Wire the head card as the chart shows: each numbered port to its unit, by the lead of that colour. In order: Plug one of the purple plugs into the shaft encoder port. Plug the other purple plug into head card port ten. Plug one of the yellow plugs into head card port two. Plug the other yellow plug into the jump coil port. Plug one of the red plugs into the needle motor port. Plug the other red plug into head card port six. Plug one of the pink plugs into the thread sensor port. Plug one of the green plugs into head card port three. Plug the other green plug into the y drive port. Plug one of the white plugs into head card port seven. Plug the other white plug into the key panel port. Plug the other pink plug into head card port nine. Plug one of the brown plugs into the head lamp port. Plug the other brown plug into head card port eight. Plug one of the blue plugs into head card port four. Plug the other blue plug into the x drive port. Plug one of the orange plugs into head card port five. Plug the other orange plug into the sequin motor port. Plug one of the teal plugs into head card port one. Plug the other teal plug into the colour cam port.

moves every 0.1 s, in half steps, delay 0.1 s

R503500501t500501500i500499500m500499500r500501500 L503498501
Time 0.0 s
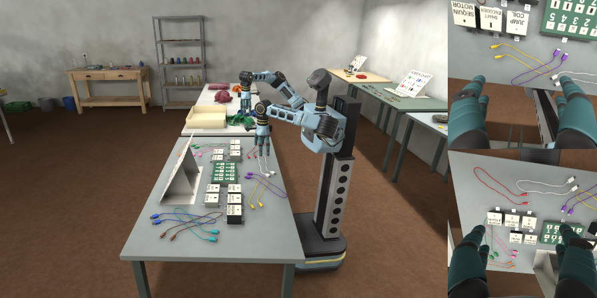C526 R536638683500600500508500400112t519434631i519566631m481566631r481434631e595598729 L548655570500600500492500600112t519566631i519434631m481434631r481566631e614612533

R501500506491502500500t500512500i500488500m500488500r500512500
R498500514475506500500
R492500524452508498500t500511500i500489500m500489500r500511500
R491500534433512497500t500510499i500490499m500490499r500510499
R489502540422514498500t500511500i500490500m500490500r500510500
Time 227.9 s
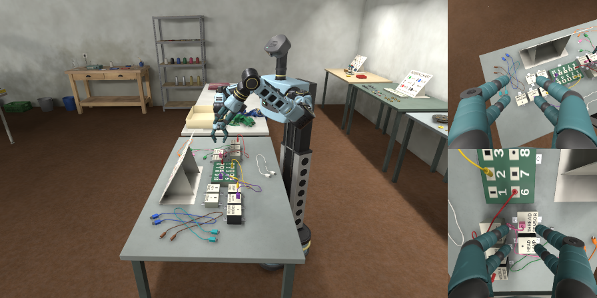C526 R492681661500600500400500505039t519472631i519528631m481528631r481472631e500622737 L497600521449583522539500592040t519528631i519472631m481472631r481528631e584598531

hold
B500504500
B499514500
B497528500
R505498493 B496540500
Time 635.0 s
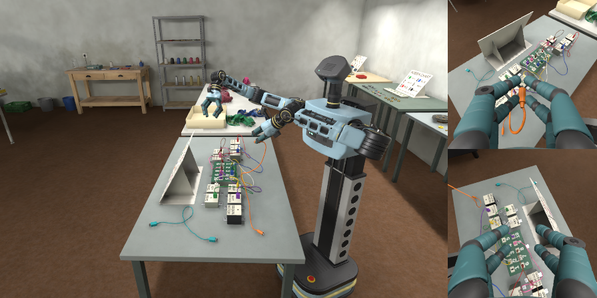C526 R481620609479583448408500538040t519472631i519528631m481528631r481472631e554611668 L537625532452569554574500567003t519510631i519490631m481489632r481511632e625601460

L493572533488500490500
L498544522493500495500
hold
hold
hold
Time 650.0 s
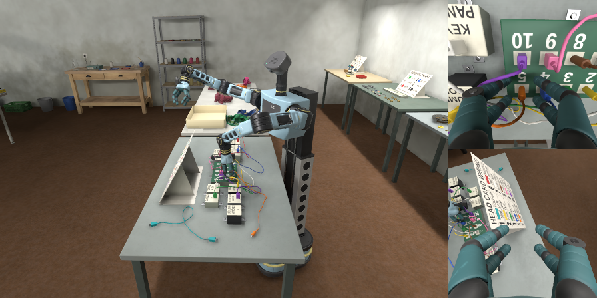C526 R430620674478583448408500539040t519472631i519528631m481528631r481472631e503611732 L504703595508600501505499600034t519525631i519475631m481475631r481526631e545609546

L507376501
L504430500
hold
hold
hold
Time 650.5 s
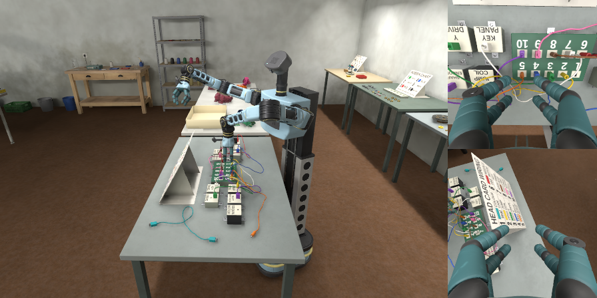C526 R430620674478582448408500539040t519472631i519528631m481528631r481472631e502611732 L505681595500600500505500600034t519525631i519475631m481475631r481526631e552596542

hold
R504494500 L506496499
R504486500e498488496 L504488498e500490500
R504474498e498476496 L504476498e500476500
R504460498e498460496 L502460499e498462501
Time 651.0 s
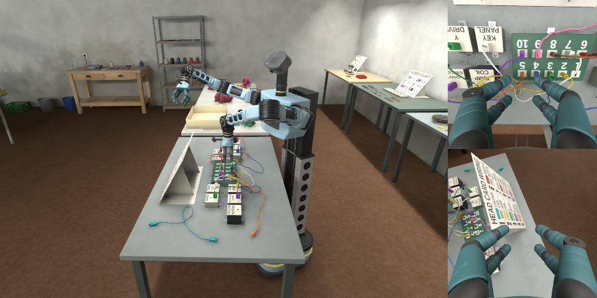C526 R430619674478583448408500539040t519472631i519528631m481528631r481472631e502611732 L505680595500600500505500600034t519525631i519475631m481475631r481525631e552596542

R504444498e497450495 L504446498e500452500
R504434498e495444491 L504436498e502446499
R504436498e496444493 L504438498e502446499
R504444498e497448495 L502444499e498450501
R504448498e498450496 L502448499e498452501
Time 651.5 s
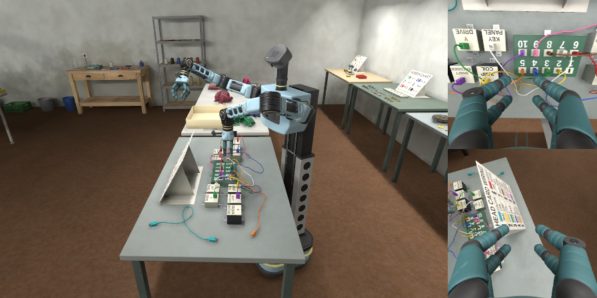C526 R430609674478582448408500539040t519472631i519528631m481528631r481472631e502601731 L505669595500600500505500600034t519525631i519475631m481475631r481525631e553586542

R504450500e498452496 L503450501e498452501
R504450500e498452496 L503452501e498452501
R504450500e499452498 L504452500e498454501
R504452498e498452496 L504452498e497454499
R504448498e498448496 L504450498e497452499
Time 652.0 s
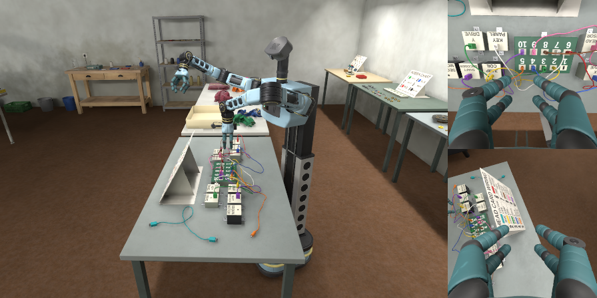C526 R430599674478583448408500539040t519472631i519528631m481528631r481472631e502591731 L505659595500600500505500600034t519525631i519475631m481475631r481525631e552576542

R504444498e498446496 L504446498e498448501
R504444498e498446496 L502446499e498448501
R504446498e498446496 L504446498e498448501
R504446498e498446496 L504446498e498448501
R504444498e498446496 L504446498e498448501
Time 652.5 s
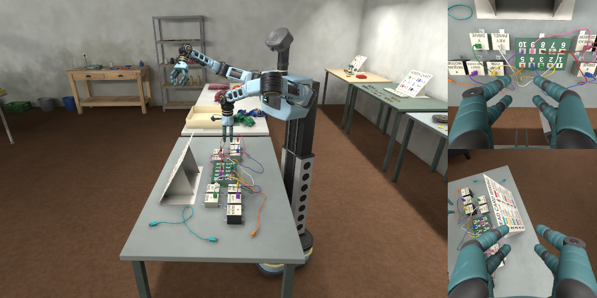C526 R430588674478583448408500539040t519472631i519528631m481528631r481472631e502580731 L505649595500600500505500600034t519525631i519475631m481475631r481525631e552565542

R504446498e498446496 L502448499e498448501
R505454497e500450500 L502454499e496452502
R504466500e501460502 L504466498e494462501
R504480500
hold
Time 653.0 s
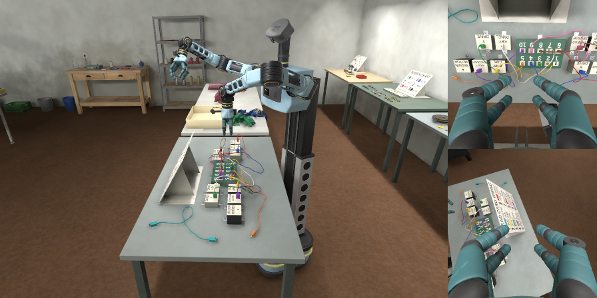C526 R430578674478583448408500539040t519472631i519528631m481528631r481472631e502570732 L505639595500600500505500600034t519525631i519475631m481475631r481525631e552555542

hold
L502498499
hold
hold
L506498495
L511496469503494501500
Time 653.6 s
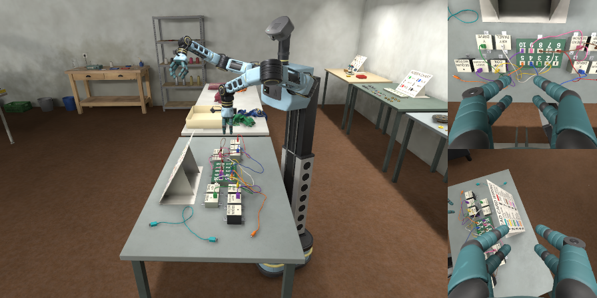C526 R430577674478583448408500539040t519472631i519528631m481528631r481472631e503569732 L505638595500600500505500600034t519525631i519475631m481475631r481525631e552554542

L517492437510488502500
L524492390520476503500
L532492354530468505500e625528389
L539494333535460507500e652542389
L543496328537456510500e670560402
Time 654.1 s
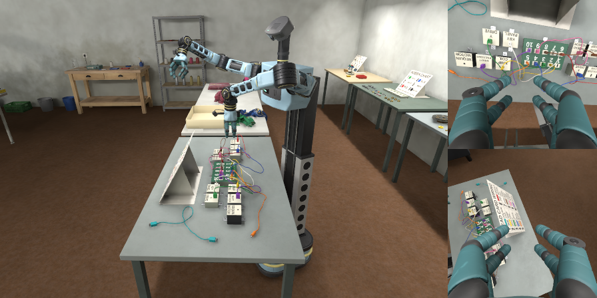C526 R430577674478582448408500539040t519472631i519528631m481528631r481472631e503569732 L508637577497599511491489599034t519525631i519475631m481475631r481525631e564556529

L543498328540452515500e678578422
L544500330540448520500
L543502331541448526500
R503500501 L545504336540448529500
L544504351541448535500
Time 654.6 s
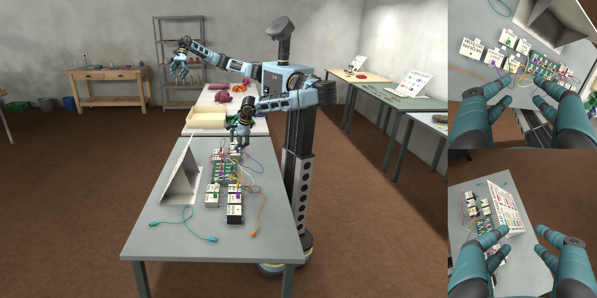C526 R430577674478582448408500539040t519472631i519528631m481528631r481472631e502569732 L516636543476591535463458583034t519525631i519475631m481475631r481525631e601570514

L541504368542448541500
L538502383536448547500
L537500395526446550500
L537500411510444549500
L534500426496442547500e599546555
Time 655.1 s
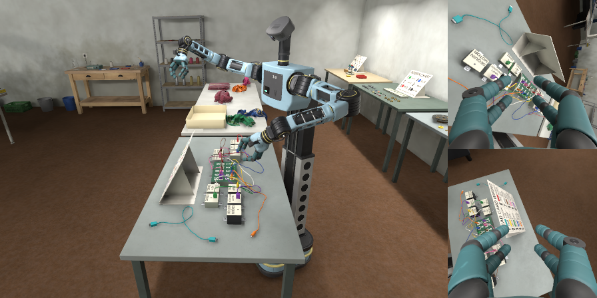C526 R430577673478583448408500539040t519472631i519528631m481528631r481472631e502569732 L523636517437567540456427553034t519525631i519475631m481475631r481525631e627582518

L531504439480438544500e591538558
L529506447473438539500e576528555
L523510461472450528500
L516510471475464517500
L510512481480476508500
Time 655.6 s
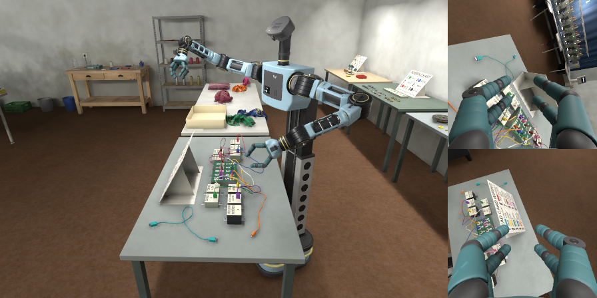C526 R430577674478583448408500539040t519472631i519528631m481528631r481472631e502569732 L528638504413549501457422546034t519525631i519475631m481475631r481525631e644588529

L509514482482480505500
L510512484482482505500
L508516485480482506500
L507536487470480502500
L506564486461474498500
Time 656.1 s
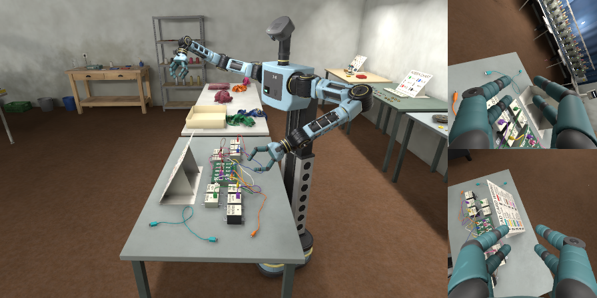C526 R430577674478583448408500539040t519472631i519528631m481528631r481472631e502569732 L530640500412544482454427550034t519525631i519475631m481475631r481525631e644580528

L509602482450468490500
L510628481442464485500
L513648482440464480500
L511656483441464477500
L510660484445466472500
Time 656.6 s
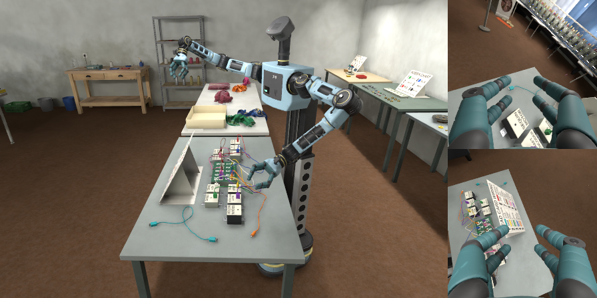C526 R430577674478583448408500539040t519472631i519528631m481528631r481472631e502569732 L531662495422537450438451561034t519525631i519475631m481475631r481525631e626582518

L505660484449468468500
L502660483456472464500
L500658482463476460500
L500642482474482464500
L499618485483490468500
